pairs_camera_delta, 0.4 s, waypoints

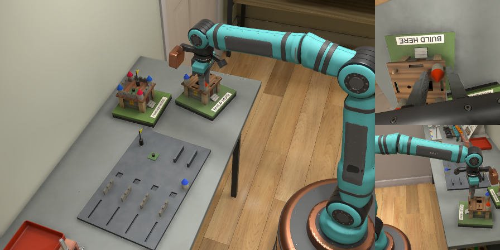R 65 -159 1679, 5 70 71, -43 66 -62, 33. Camera 1214, -4 -70 -71

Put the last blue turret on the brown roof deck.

position x=-14 y=+15 z=-71
